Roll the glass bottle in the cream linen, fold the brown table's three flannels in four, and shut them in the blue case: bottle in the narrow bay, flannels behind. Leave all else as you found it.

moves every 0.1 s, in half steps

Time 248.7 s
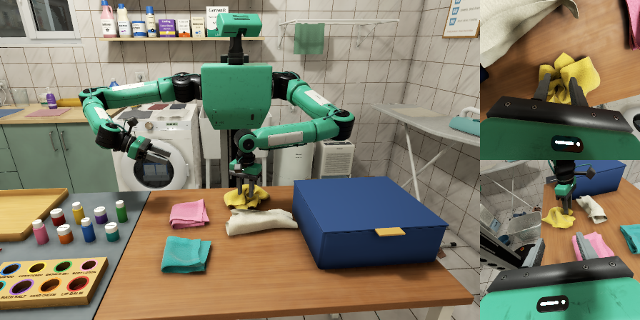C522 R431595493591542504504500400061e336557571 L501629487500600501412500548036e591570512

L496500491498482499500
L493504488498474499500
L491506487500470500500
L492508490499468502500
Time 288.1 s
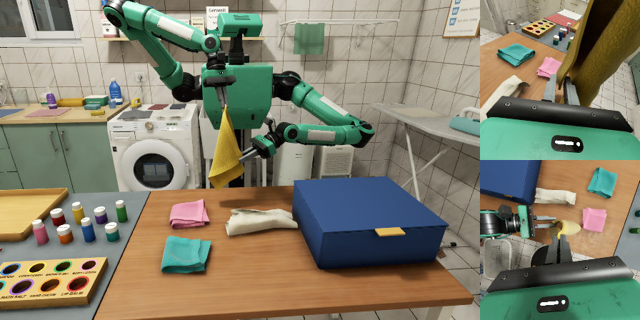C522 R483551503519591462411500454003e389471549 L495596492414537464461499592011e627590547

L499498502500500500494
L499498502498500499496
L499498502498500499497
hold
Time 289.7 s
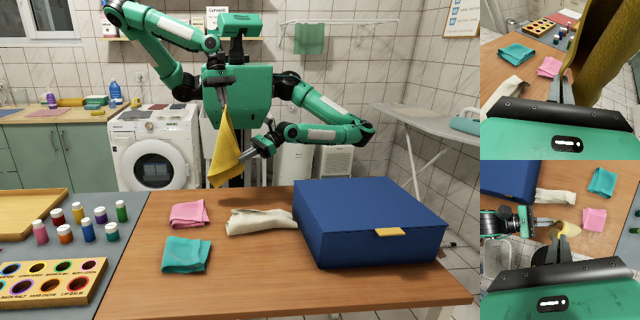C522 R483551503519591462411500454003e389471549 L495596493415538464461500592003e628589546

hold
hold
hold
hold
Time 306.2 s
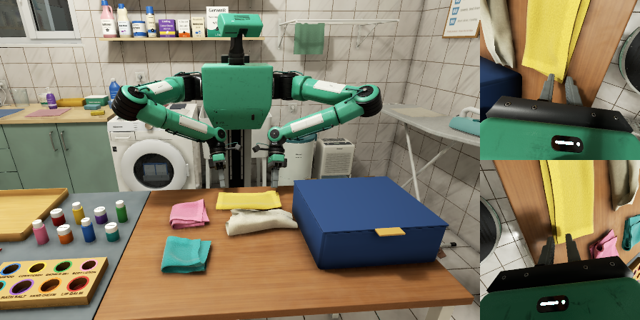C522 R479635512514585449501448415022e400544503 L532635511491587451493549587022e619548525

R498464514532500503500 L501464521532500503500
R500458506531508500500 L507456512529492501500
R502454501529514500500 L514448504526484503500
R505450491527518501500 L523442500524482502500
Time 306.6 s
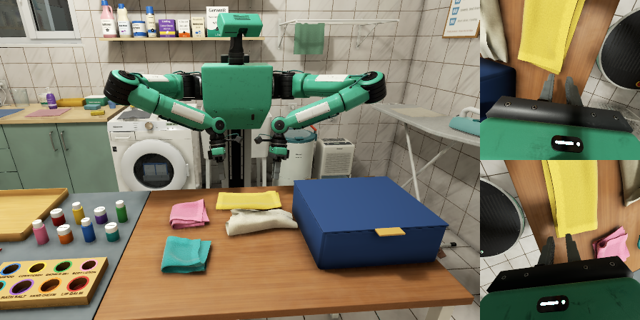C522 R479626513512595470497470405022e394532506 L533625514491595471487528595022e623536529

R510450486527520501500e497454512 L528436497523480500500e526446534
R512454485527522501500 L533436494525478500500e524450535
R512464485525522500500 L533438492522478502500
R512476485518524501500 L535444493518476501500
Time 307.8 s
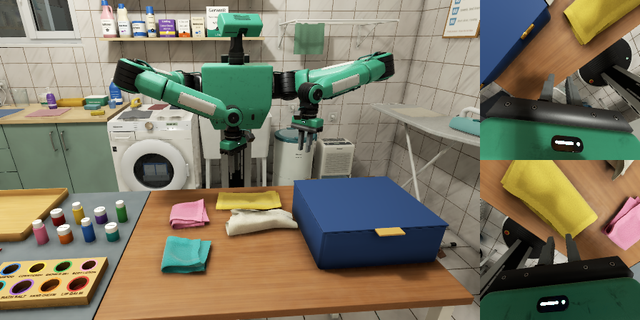C522 R492614503502600497437499422022e405523504 L560592507498600496431501572022e640521554

R529496491503532503500 L543470487505468497500
R533498492504532501500 L541472486505466497500
R534500490504532501500 L537476485504466499500
R534502490502534501500 L535478485502468499500
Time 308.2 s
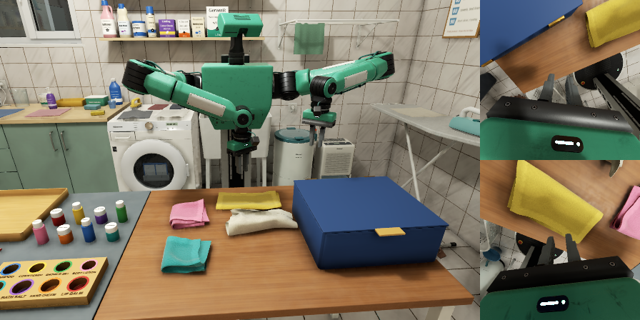C522 R499613501500600500420500440022e413524502 L569587504499600500415499552022e643521560

R536508491500534500500 L535478485501468498500
R538514491500532500500 L535480485501466498500
R539518492500532500500 L533482486501468498500
R541522492498534499500 L531482484500468500500e503494511
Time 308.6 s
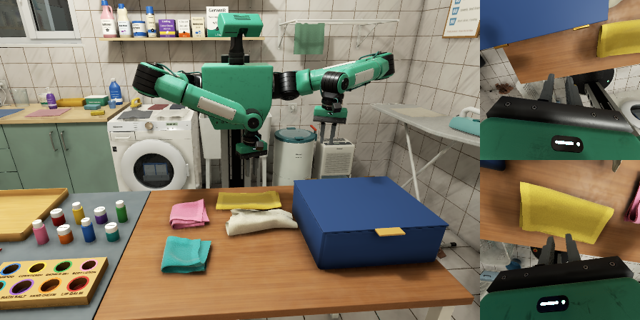C522 R508616498499600501407500463022e423527500 L577583500500600500404500529022e645521564

R543526493498534499500 L531484484500466500500
R545530494498532499500 L531486486499466498500
R545532494500530500500 L529490485499468498500
R535524495501524498500 L522492487500476500500
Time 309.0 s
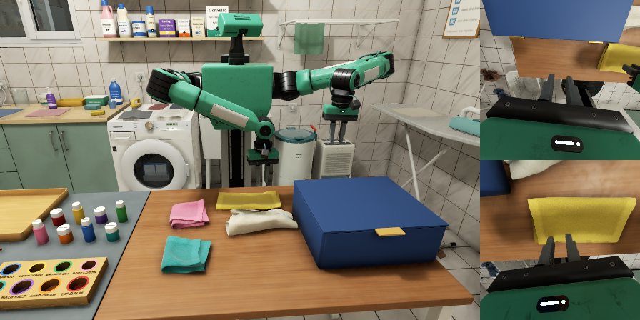C522 R519623496499600500401499487022e434532499 L585580496500600500400500503022e646521566

R521516497499518498500 L512494493500484500500
R510508501 L502496499
R501500502500502500500
R498498501
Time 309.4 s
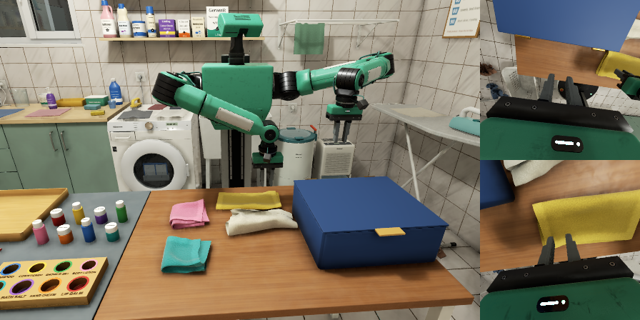C522 R522626496500600500400500495022e437534498 L586579495500600500400500496022e646521567

Re504494501
hold
L499498502500498500500
hold
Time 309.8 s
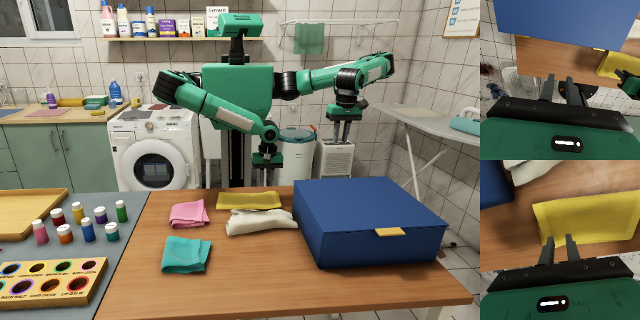C522 R522626496500600500400500495022e438532499 L587580495500600500400500496022e646521567

hold
hold
hold
R501508502500502500534
R503520503
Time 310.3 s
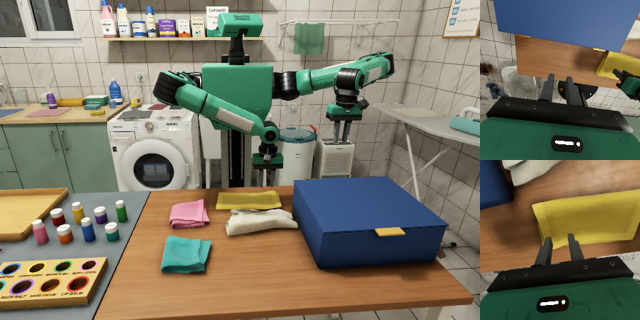C522 R522627496500600500400500496041e438533498 L587580495500600500400500495022e646521567

R503530503498502499500
R503538503498502499500
R505540503500504500500
R505538505
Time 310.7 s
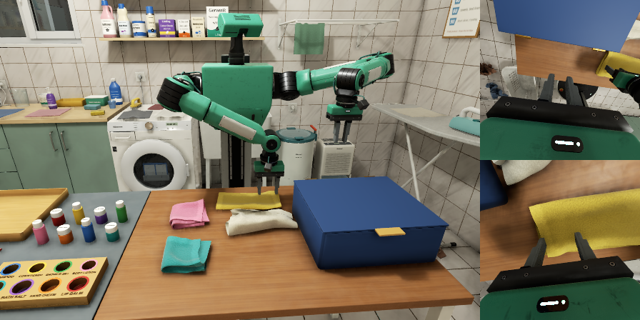C522 R524636496500600500400500498056e441538498 L587580495500600500400500495022e646521567

R503528505
R501520502500502500500
hold
R499500502
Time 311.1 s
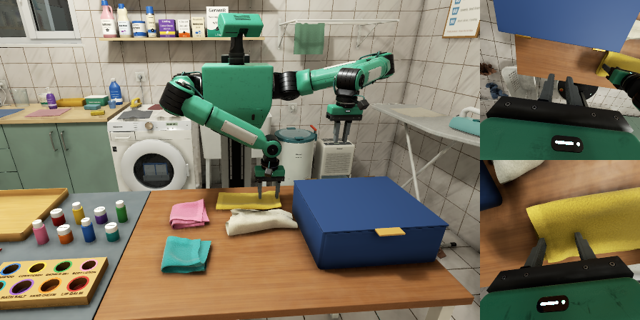C522 R524640496499600500400499499056e443542498 L587580495500600500400500495022e646521567

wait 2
R498500501
R498506501
R498510501
R499510502
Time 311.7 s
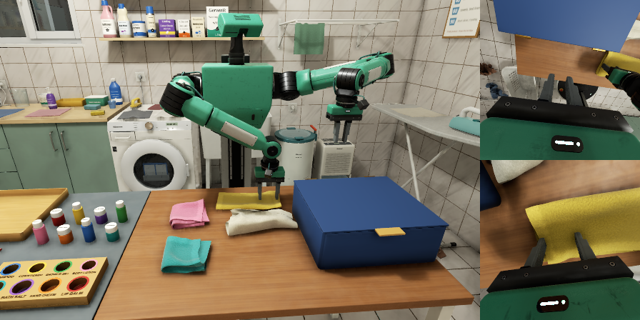C522 R524641496500600500400500499056e443542498 L587580495500600500400500495022e646521567

R499510502
R499508502
R498506501
L498498501
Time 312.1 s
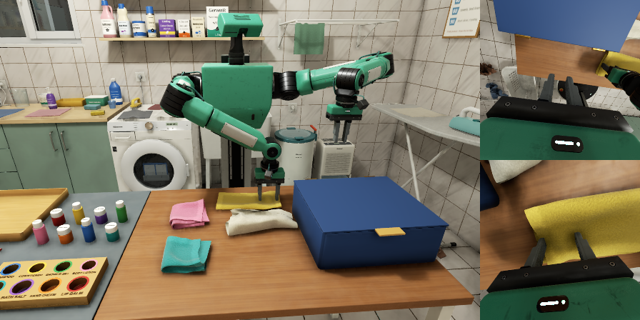C522 R524642496500600500400500499056e443543498 L587579495500600500400500495022e646521567

hold
hold
R495504503500500500493
R493504502
R489506501500500500493
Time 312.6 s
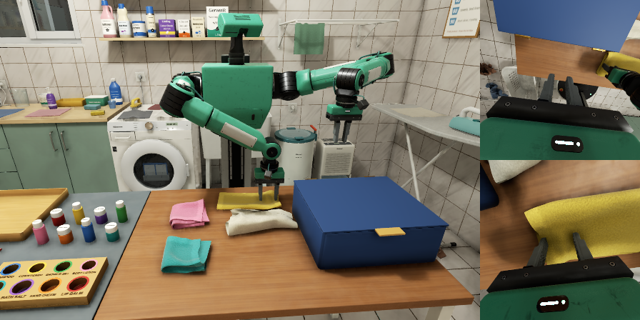C522 R524642496500600500400500499044e443543498 L587580495499600500400499495022e646521566

R487504503
R485504502500500500493
R485506502
R487506501500500500493
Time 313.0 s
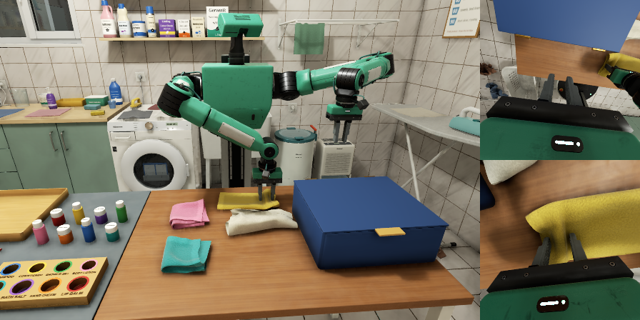C522 R522642496500600500400500499030e441543498 L587579495500600500400500495022e646521566

R491504502
R495504503499500502493
hold
R496504501500500500493
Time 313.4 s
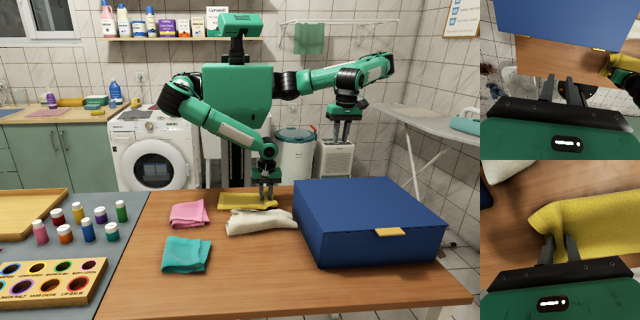C522 R522642496500600500400500499017e440543498 L587579495500600500400500495022e646521566

hold
R498504501500500500494
R496504501
R493496502500500500495
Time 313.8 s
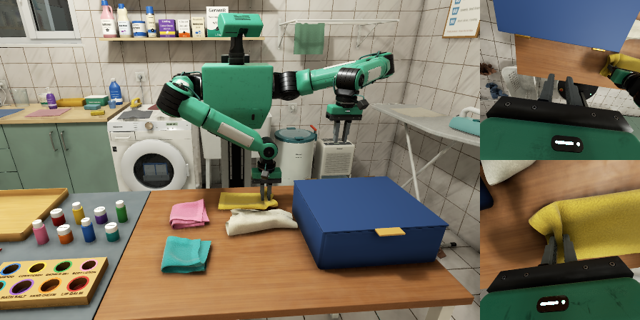C522 R521642496500600500400500499012e440543498 L587579495500600500400500495022e646521566

R491484502501500498500
R487474503501502496500
R483468502499502496500
R481466503500502492496
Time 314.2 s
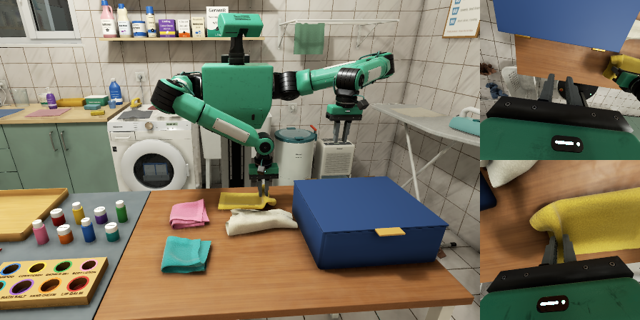C522 R519637496503600500400503500012e436539498 L586579495500600500400500495022e646521567

R477468502501502488500
R475472501502500486500
R472476503502500486500
R470480502502502484500
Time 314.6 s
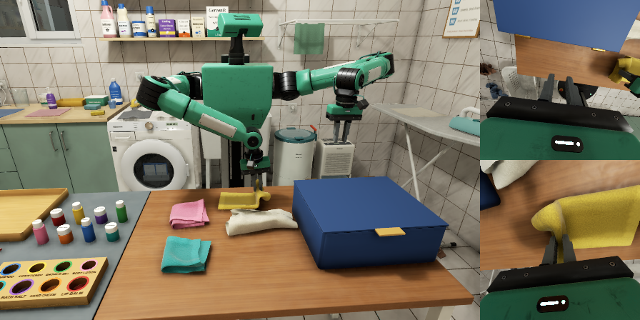C522 R513631497514599501401514501012e424537498 L586579495499600500400499495022e646521567

R468484502501504480500
R468486504501502480500
R466490503501502480500
R467494501501502480500
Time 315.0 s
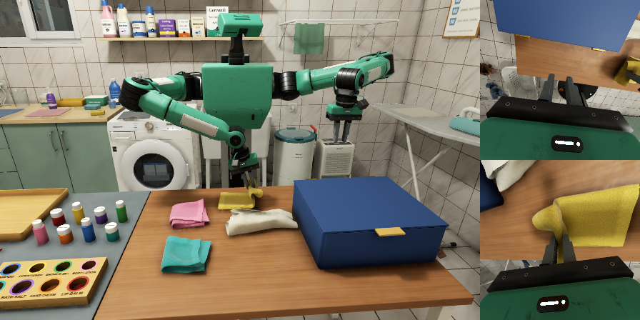C522 R506629497529596502404529503011e408538501 L586579495499600500400499495022e646521567

R467498501501502480500
R466502503503502480500e434524522
R466506503504502478500e436524524
R468508504501502480500
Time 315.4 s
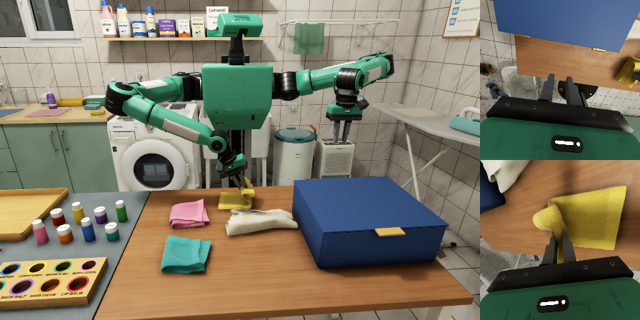C522 R499629497544590503410544505011e392543506 L587579495499600500400499495022e646521567

R468510502501504482500
R468516504501504482500
R470518502500502484500
R475522501501500488500
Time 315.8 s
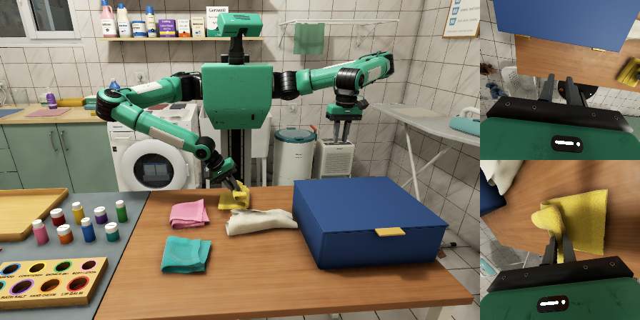C522 R493633497555583502417555507011e380549512 L586579495500600500400500495022e646521567

R479524503501500490500
R485522502
R491516502501502498500
hold
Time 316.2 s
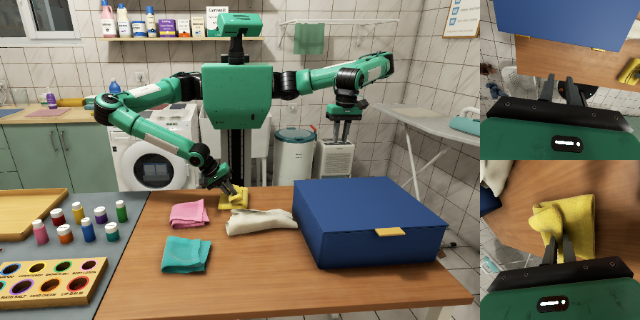C522 R490638497558581502419558507011e376554515 L586579495500600500400500495022e646521567

hold
R499500502
hold
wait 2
R501498502500500492500
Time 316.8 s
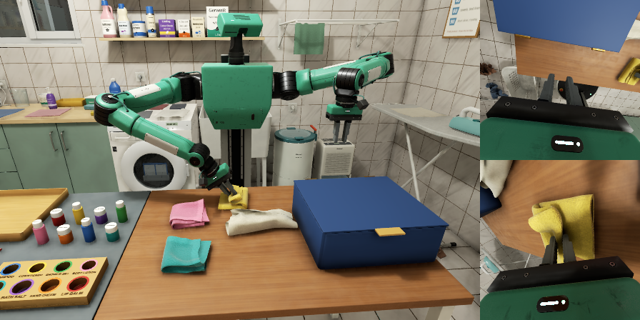C522 R490638497558581502419558507011e376554515 L586579495500600500400500495022e646521567

R501496502500498484500
R499494502499498479500
R501494502500500475500
R501494502501500471500
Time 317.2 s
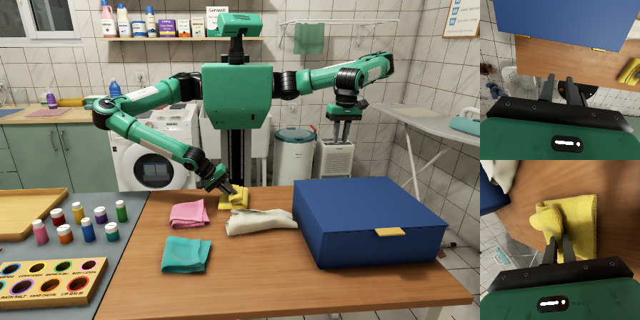C522 R491637497570572504428569507011e371560519 L586579495500600500400500495022e646521567

R500492500500500471504
R500490500499500473500
R501490502499500473500
R501492502500500471504 L499498502
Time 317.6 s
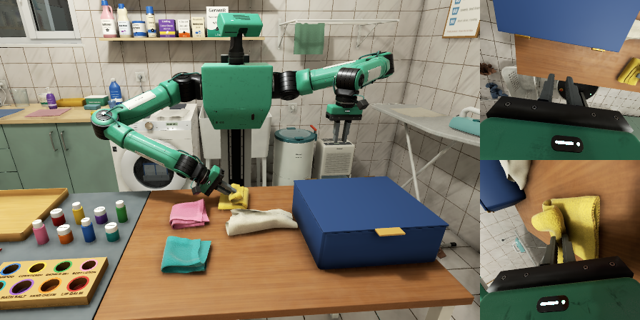C522 R491635497583556504444583507010e364574528 L586579495500600500400500495022e646521567

R499492502501500473500
R499492502499500479500
R499494502500500485500
R499498502500500492504
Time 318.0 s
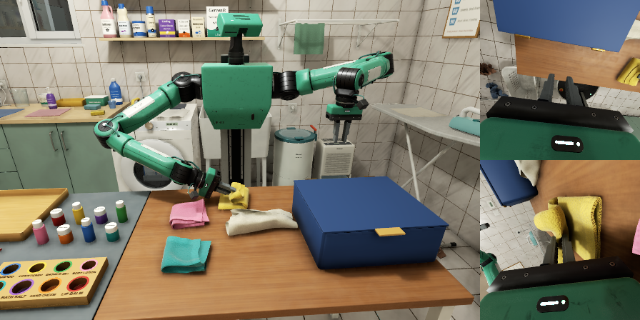C522 R491634497591542504458591507009e362585537 L586579495500600500400500495022e646521567

hold
hold
hold
hold
R489492501499500502540
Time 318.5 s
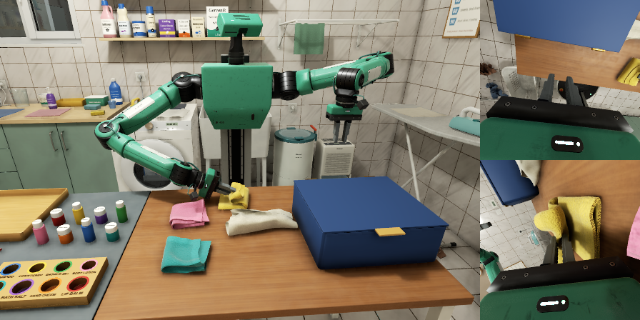C522 R491634497591541504459591507009e362586537 L586579495500600500400500495022e646521567

R479488501499500504540
R465490499500500506531
R454496500501500511500
R450496501500500516500
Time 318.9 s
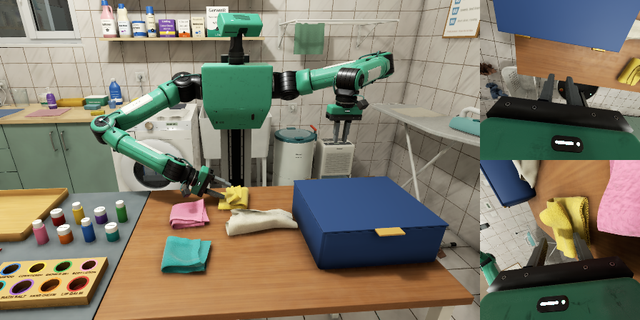C522 R482633497588547504453588507050e358581539 L586579495500600500400500495022e646521567

R452496502498500522500
R456494501499498529500
R462492502500498531500
R475488501497498532500e503434472
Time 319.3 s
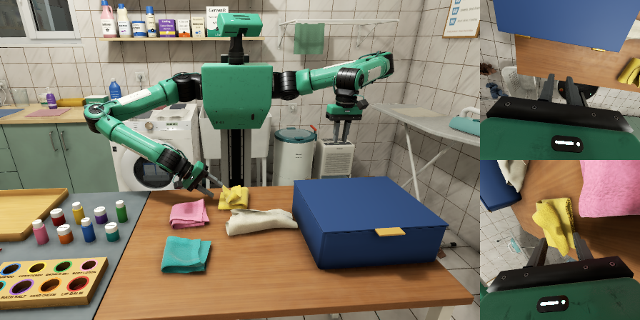C522 R473632497576565504435576506050e354568538 L586579495500600500400500495022e646521567

R487484503497498532500
R495478503497498532500
R495476503496496532500
R496472501496496532500
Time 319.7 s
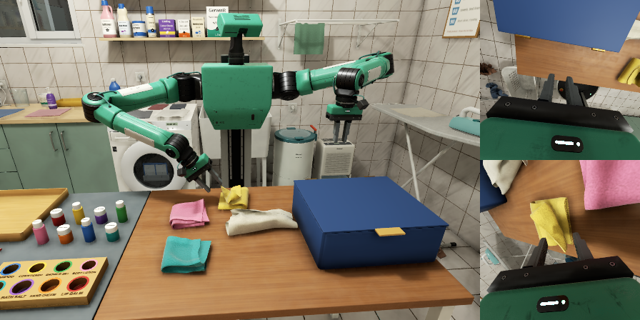C522 R472627497558581503419558502050e358556531 L586579495500600500400500495022e646521567

R498470501497496532500
R498468501497496532500
R498466501496498532500
R499466502496498530500
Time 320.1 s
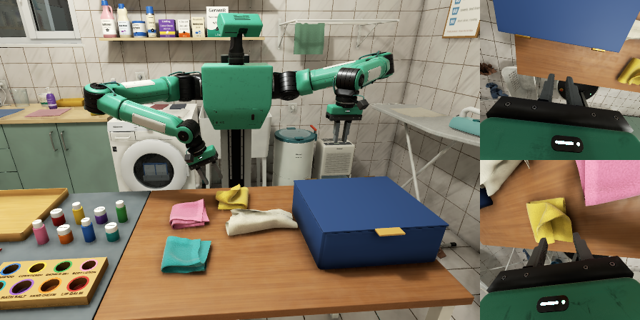C522 R472620497537593501407537500050e365546523 L586579495500600500400500495022e646521567

R501468502499496529500
R510466501499496529500e554452461
R516466500499498529500e567450458
R525462500499498529500
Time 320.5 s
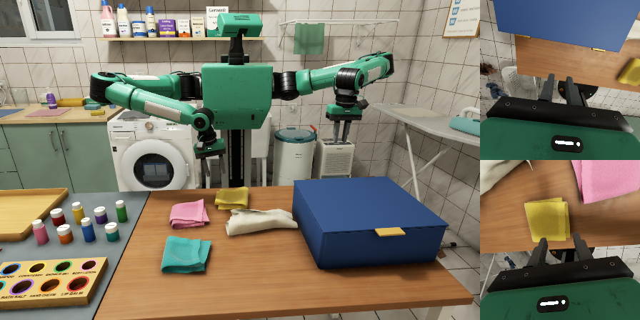C522 R474612496515599501401515497050e376535515 L586579495500600500400500495022e646521567

R527462501499496529500
R522470502498496522500
R514480502498498514500
R505490503500500506500
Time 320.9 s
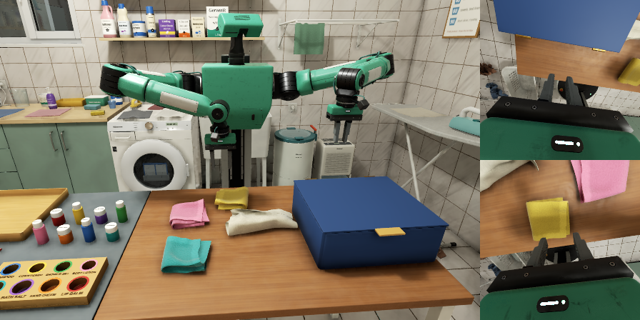C522 R479607496500600500400500495050e390527509 L587579495500600500400500495022e646521567

R499496502499500502500
hold
hold
hold
B506501505
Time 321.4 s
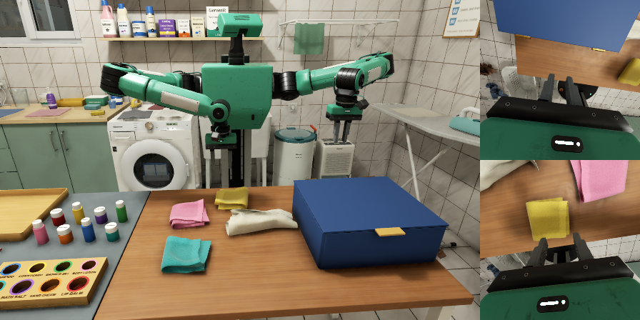C522 R479607496500600500400500495050e391527508 L587579495500600500400500495022e646521567

R498498501 B516504513
B528507521
B538510527
B544511532
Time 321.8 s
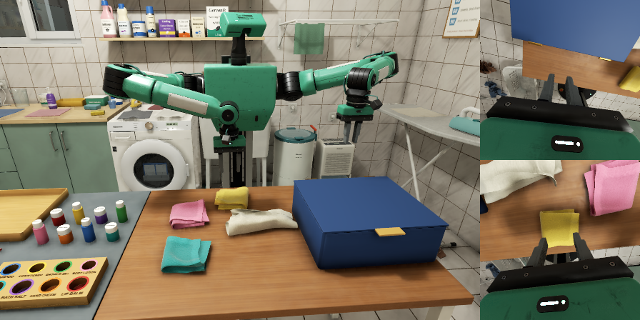C522 R489607485500600500401500490050e401527492 L597579489500600500401500489022e652521564

B549513537
B549513538
B548513537
B545512535
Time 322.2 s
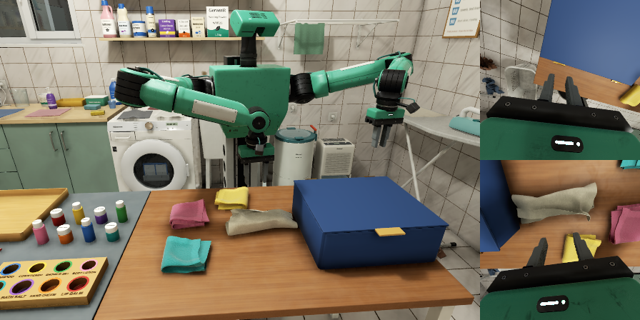C522 R512607464500600500402500478050e423527460 L618579481500600500402500478022e665521562

B538510530
B530507523
B520505515
B509502507
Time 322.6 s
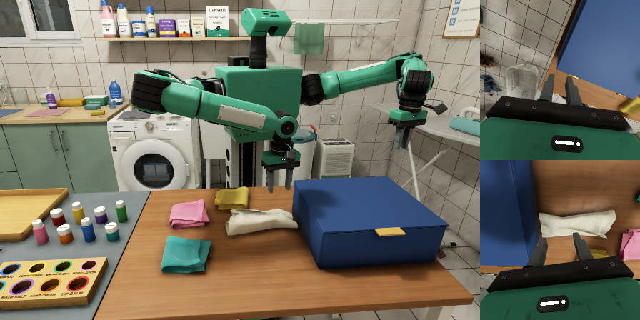C522 R528607452500600500404500471050e439527442 L633580476499600500404499471022e673521562

hold
hold
hold
hold
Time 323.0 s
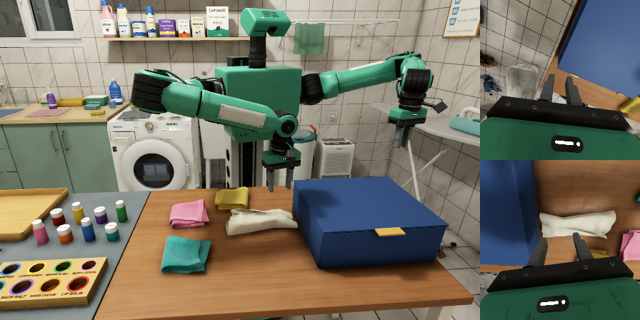C522 R528606452500600500404500471050e439527442 L632579477500600500404500471022e673521562

R494498498500492500530 L488504476500502500540
R485494502500482500500 L473504455500504500540
R477492502500474500500 L459506437500506500540
R475492501500470500500 L453510427500508500540
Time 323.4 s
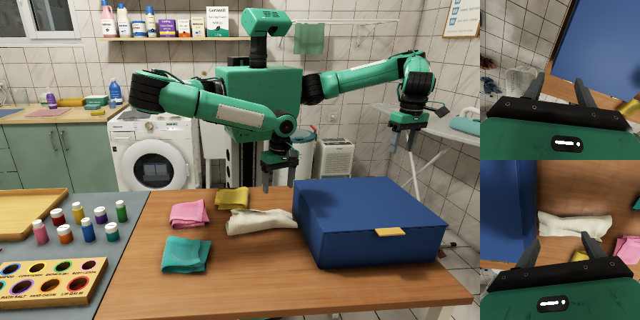C522 R526606452500600500409500459080e437527442 L628581468499600500404499473066e670519551

R475492501500468500500 L454512424501508498526
R477494502500466500500 L456512424498506499500e461486413
R477492502500466500500 L458512426498508499500
R474492503500468500500 L461514429498508499500
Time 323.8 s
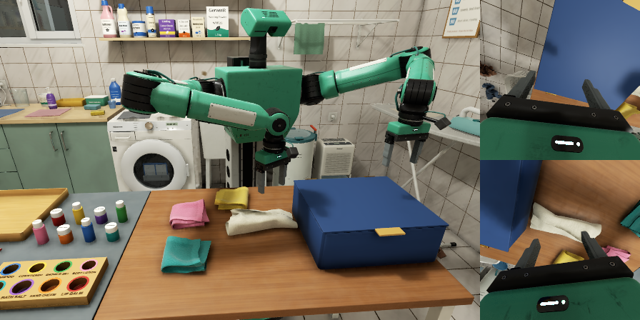C522 R521604452500600500422500437080e431527443 L618584451500600501402500479092e662516532

R474494503501468498500 L461514429498508499500
R475496500501468498500e475500508 L462514432498506499500
R475496501500468500500 L464516434498506499500
R477494502500468500500 L467516437498506499500
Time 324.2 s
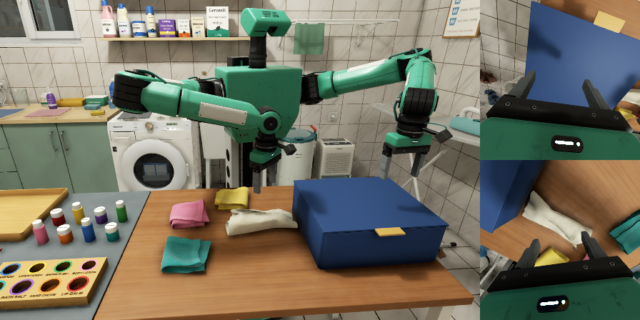C522 R515604452500600500440500420080e425527445 L610587435500600500401500485092e653517517

R477494500500466500500 L469516440498506499500
R475496500500468500500 L469518440498506499500
R475496501500468500500 L470520440500506500500
R475496501500468500500 L472518443500504500500
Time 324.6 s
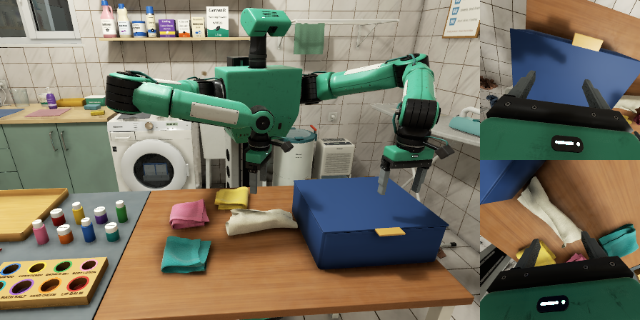C522 R510603451500600500462500407080e419528447 L603592421500600501401500489092e643521504

R477496502500466500500 L471520445498504499500
R477496502500468500500 L475520448498506499500
R477496502500468500500e477500510 L477522448498506499500
R477496500500468500500e478496511 L478522451498504499500
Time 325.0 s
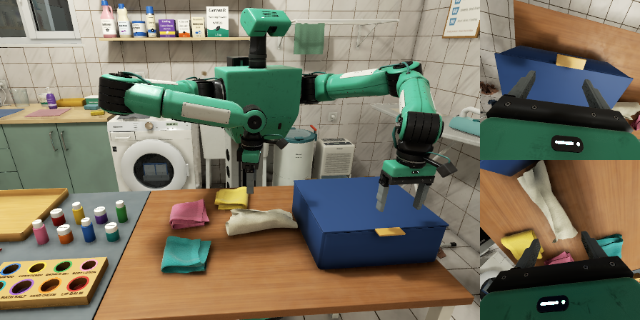C522 R505602451500600500484500401080e414529450 L597596410500600501400500493092e632527494

R483498502500474500500 L483516462498504499500
R487498501500484500500 L488510476
R493498502500492500500 L494502490
hold
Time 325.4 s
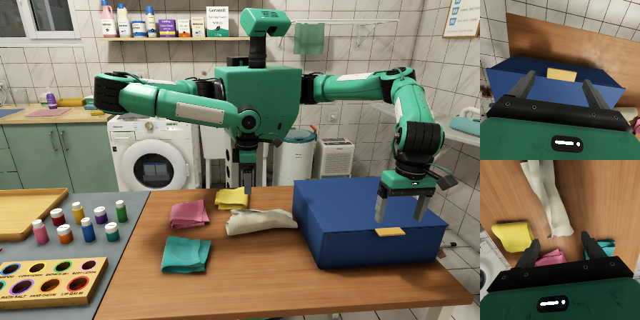C522 R501602451500600500501500400080e411529451 L594600402500600500400500495092e626530489

hold
hold
hold
hold
R501498502 L503498503
